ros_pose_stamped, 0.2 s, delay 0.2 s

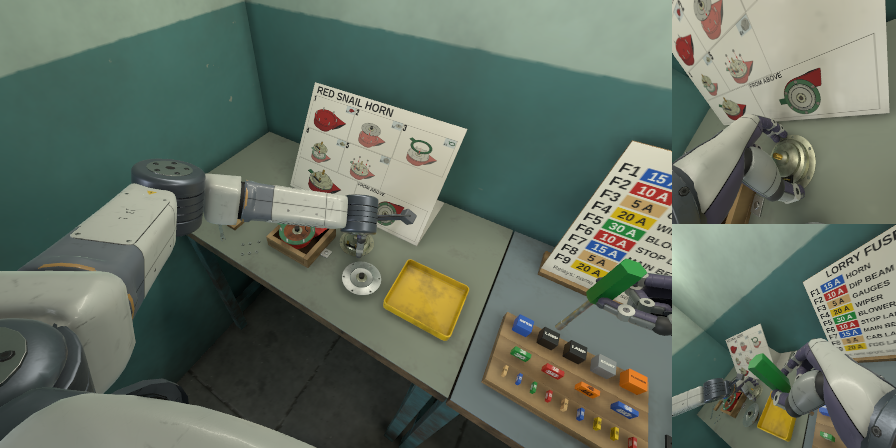R 475 -220 261, 8 95 -31, 100 -8 0, 11, tips 15 28 124, 15 64 125, 7 45 63, -10 43 56, -22 42 51. L 617 191 16, -1 0 -100, -90 -43 1, 77, tips 15 -1 125, 24 -92 125, 6 -93 125, -10 -41 60, -22 -40 54. Base. Head 24 48. Camera 122 32 645, 61 27 -74, 41 -91 0
right_pose: {position: {x: 0.4745, y: -0.2204, z: 0.2612}, orientation: {x: -0.596, y: -0.548, z: -0.431, w: 0.399}}
right_gripper: {position: 0.0114}
right_thumb: {thumb_x: 0.0149, thumb_y: 0.0281, thumb_z: 0.1238}
right_index: {index_x: 0.0151, index_y: 0.0640, index_z: 0.1251}
right_middle: {middle_x: 0.0069, middle_y: 0.0450, middle_z: 0.0632}
right_ring: {ring_x: -0.0100, ring_y: 0.0431, ring_z: 0.0559}
right_little: {little_x: -0.0220, little_y: 0.0420, little_z: 0.0505}
left_pose: {position: {x: 0.6166, y: 0.1913, z: 0.0159}, orientation: {x: 0.846, y: -0.533, z: -0.003, w: 0.002}}
left_gripper: {position: 0.0765}
left_thumb: {thumb_x: 0.0149, thumb_y: -0.0010, thumb_z: 0.1245}
left_index: {index_x: 0.0239, index_y: -0.0921, index_z: 0.1255}
left_middle: {middle_x: 0.0059, middle_y: -0.0930, middle_z: 0.1254}
left_ring: {ring_x: -0.0099, ring_y: -0.0413, ring_z: 0.0603}
left_little: {little_x: -0.0220, little_y: -0.0398, little_z: 0.0544}
base: {forward: 0.0000, left: 0.0000, turn_left: 0.000}
head: {pan: 0.420, tilt: 0.838}

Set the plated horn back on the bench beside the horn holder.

right_pose: {position: {x: 0.4744, y: -0.2204, z: 0.2615}, orientation: {x: -0.596, y: -0.548, z: -0.431, w: 0.399}}
right_gripper: {position: 0.0000}
right_thumb: {thumb_x: 0.0161, thumb_y: 0.0402, thumb_z: 0.1204}
right_index: {index_x: 0.0170, index_y: 0.0518, index_z: 0.1217}
right_middle: {middle_x: 0.0069, middle_y: 0.0451, middle_z: 0.0632}
right_ring: {ring_x: -0.0101, ring_y: 0.0433, ring_z: 0.0558}
right_little: {little_x: -0.0216, little_y: 0.0421, little_z: 0.0504}
left_pose: {position: {x: 0.6165, y: 0.1913, z: 0.0209}, orientation: {x: 0.846, y: -0.533, z: -0.003, w: 0.002}}
left_gripper: {position: 0.0767}
left_thumb: {thumb_x: 0.0149, thumb_y: -0.0009, thumb_z: 0.1246}
left_index: {index_x: 0.0238, index_y: -0.0922, index_z: 0.1255}
left_middle: {middle_x: 0.0059, middle_y: -0.0927, middle_z: 0.1254}
left_ring: {ring_x: -0.0099, ring_y: -0.0393, ring_z: 0.0643}
left_little: {little_x: -0.0208, little_y: -0.0388, little_z: 0.0595}
head: {pan: 0.418, tilt: 0.837}
